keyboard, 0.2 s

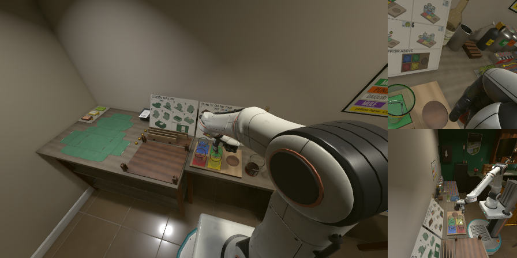R 173 627 476, -5 100 -3, 93 5 35, 33, tips 22 29 176, 22 104 178, 9 62 105, -14 57 94, -30 56 84. Base. Camera 816, 0 69 72, 100 0 0

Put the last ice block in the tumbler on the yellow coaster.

> d56 f2 s18 k1 e5 x1 thumb -1 0 0
